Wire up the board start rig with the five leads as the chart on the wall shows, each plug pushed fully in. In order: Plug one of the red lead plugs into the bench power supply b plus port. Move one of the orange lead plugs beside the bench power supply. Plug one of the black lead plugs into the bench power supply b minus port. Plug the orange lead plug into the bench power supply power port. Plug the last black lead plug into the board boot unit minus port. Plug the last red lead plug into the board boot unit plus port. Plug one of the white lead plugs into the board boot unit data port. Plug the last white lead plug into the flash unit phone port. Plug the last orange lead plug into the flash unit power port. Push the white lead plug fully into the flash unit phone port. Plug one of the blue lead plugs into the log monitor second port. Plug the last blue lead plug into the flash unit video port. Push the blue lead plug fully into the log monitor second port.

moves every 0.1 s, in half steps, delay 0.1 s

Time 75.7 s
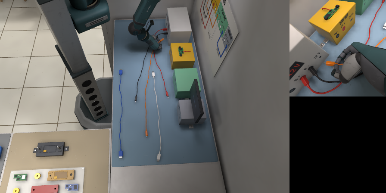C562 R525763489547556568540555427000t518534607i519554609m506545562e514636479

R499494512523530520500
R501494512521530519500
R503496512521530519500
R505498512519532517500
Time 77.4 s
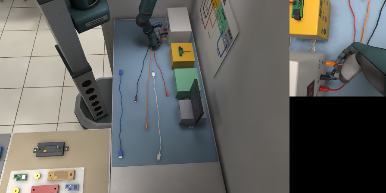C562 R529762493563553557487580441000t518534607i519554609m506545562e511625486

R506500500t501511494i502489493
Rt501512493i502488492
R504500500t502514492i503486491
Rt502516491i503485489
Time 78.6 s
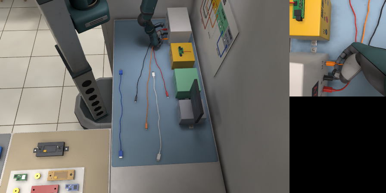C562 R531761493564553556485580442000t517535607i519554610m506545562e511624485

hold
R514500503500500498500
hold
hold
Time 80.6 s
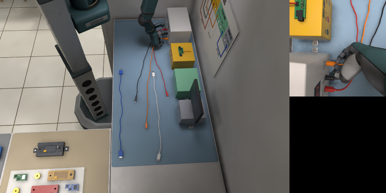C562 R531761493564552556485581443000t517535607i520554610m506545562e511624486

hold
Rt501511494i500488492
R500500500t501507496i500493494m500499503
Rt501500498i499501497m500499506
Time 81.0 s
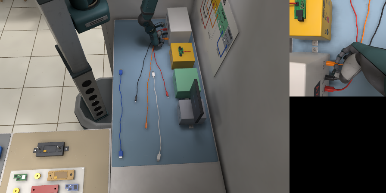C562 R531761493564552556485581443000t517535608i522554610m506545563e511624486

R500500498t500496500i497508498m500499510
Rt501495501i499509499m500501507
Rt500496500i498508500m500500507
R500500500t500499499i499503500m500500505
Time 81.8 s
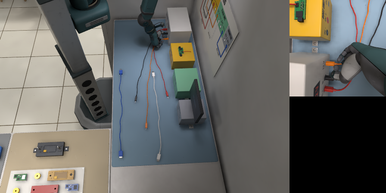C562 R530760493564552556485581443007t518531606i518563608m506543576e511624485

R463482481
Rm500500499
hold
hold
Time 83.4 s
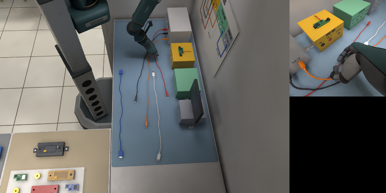C562 R517759470528578555549538422009t518529606i518564608m506543575e513625462

R503506462458448497500
R502506464458448497500
R500506464458448499500
R500506464456448501500
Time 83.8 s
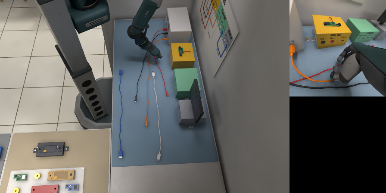C562 R516761461511593536578514439009t518529606i518564608m506543575e512625454

R500506466456446501500
R500506466456448501500
R500504466456448503500
R500504468456448503500
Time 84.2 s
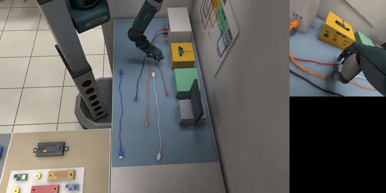C562 R516762452502600505596500472009t518529606i518564608m506543575e512625449

R500506468456450503500
R500506470460454503500
R501502482476472502500
hold
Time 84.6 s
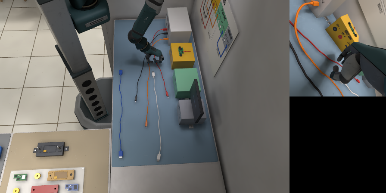C562 R516763445502597475600500507009t518529606i518564608m506543575e511627446

hold
R502504502
R515518509500496500500
R527534516500494500500
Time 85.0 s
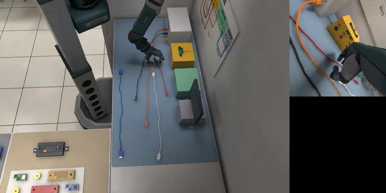C562 R517764445503597474600500509009t518529606i518564608m506543575e511627446

R521536513500496500500
R508532507500498500500
R500518502
hold
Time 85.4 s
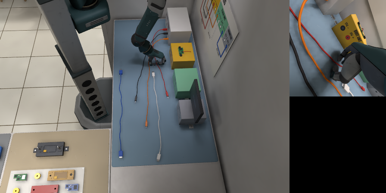C562 R521771446504597474599500512009t518529606i518563607m506543575e513633448

Ri500501501
hold
Rt500505500i500496501
R498504502
hold
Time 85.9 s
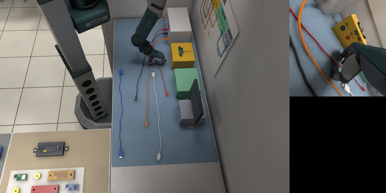C562 R521771447504597475599499512007t518531606i518563607m506543575e513634448

Rt500502500i501496500
Rt500502500i501496500
R496504500
Rt500497500i500496501
Ri500496501
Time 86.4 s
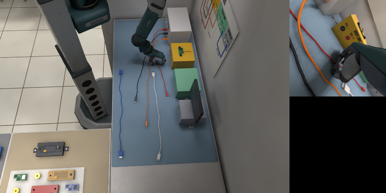C562 R521771447504597475599499512001t518535606i519560607m506543575e513634448

Ri500496501
Ri500495500
hold
Ri500495500
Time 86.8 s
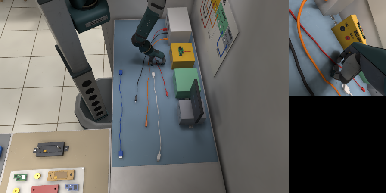C562 R521771447504597475599499512003t518532606i519556607m506543575e513634448

hold
Ri500496500
Rt500502499i500499499m500500499
Rt501506498i501496498m500500497
Rt501509496i502493496m500500497
Rm500500497
Rt500506498i500494498m500500497
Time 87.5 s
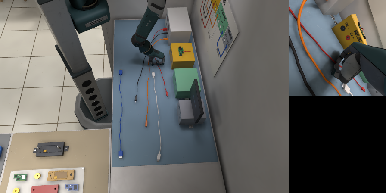C562 R521771447504597475599499512000t518537604i520552606m506543572e513634448

Ri500494498m500500497
Rm500500497
Rt500506497i501493497m500500497
Rt500507497m500500497
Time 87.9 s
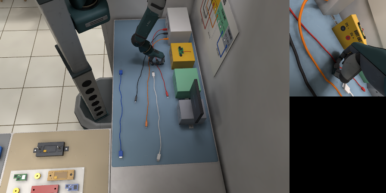C562 R521771447504597475599499512000t518537605i519551606m506543568e513634448

Rm500500497
Rm500500497
R496502500m500501498
R488496505500498502500i501493496
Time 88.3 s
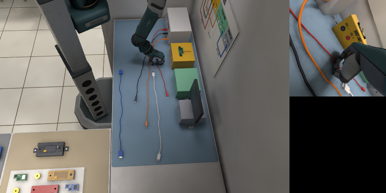C562 R521771447504597475599499512000t518537605i519551607m507543565e513634448

R477488510t501508497m500501499
R467482518500496500500t500507497i501493496m500501499
R456484525500494500500t499504498i499495498
R450492531500492500500t499503498i498496498
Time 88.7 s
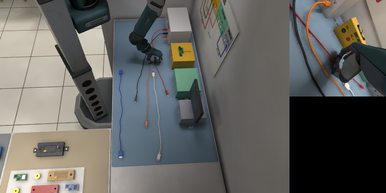C562 R516768449503597475599500514000t519538606i521551607m507545563e513632450

R446498532500492500500i499496498
R444500532500490500500m500500501
R446504532500490500500
R448512533500490500500
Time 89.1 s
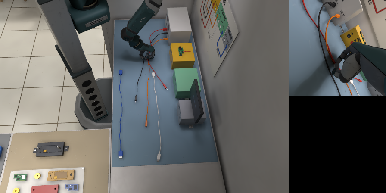C562 R505767456505597475598500520000t518537606i519551608m507545563e514636455

R452518529500490500500
R471512518
R489504507500498500500
hold
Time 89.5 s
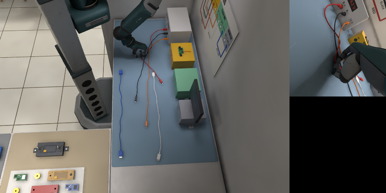C562 R496770462507597475596500527000t518537606i519551608m507545563e515645460

hold
hold
Rt500501499i500501499m500500502
Rt500495501i499509500m500497505
Rt499490501i498515500m500499506
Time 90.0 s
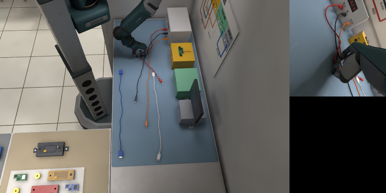C562 R495770462507597475596500527000t518537606i519552607m507545565e515645461

Rt499490502
Rt500494501m500500503
Rt500498499m500500505
Rt500500499i500501500
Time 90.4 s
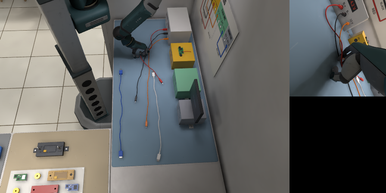C562 R495770462507597475596500527012t517527607i517566608m507543570e515645461

R498496496
R496470476496506498500
R493448449492512495500
R489458421486518493500
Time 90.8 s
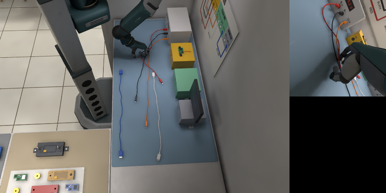C562 R495766458507596473597500524012t517528606i517567608m507544574e515643458

R487480401482524493500
R485494393480526495500
R485498391478524497500
R485500391478522497500
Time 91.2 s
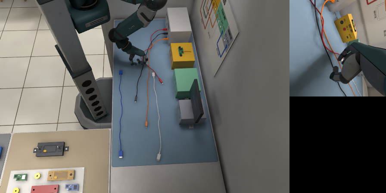C562 R492761437505592460600497507012t517528606i517567608m507544574e510640435

R485500391478522498500
R483500391478520500500
R483500391478518502500
R483500391478514504500
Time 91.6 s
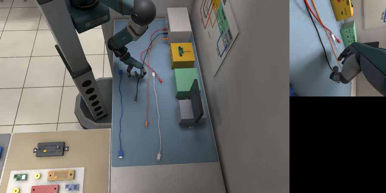C562 R488761413499584446600497492012t517528606i517567608m507544574e497640414

R485502391478512506500
R485508391478510506500
R485510399480508507500
R488506437488506505500
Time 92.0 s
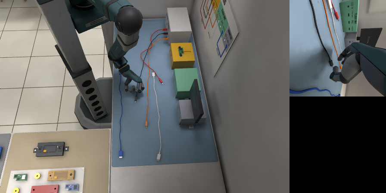C562 R485762389490574433599499484012t517528606i517567608m507544574e485639400

hold
R498500498498500500500
hold
R500500500
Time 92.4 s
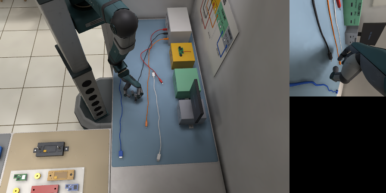C562 R484762384487571430598500482012t517528606i517567608m507544574e481639397

R502502502
R518516505500496500500
R530532506500492500500
R524536506500494500500
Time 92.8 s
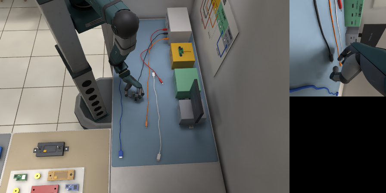C562 R486765384489571430599500484012t517528606i517567608m507544574e482641398

R510532503
R502518502
hold
hold
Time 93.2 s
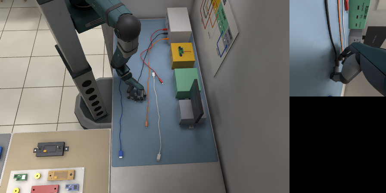C562 R488770385490571430599500486012t517528606i517567607m507544574e483647399

Rt501505500i501495500
hold
hold
Ri501495500
Ri500495500
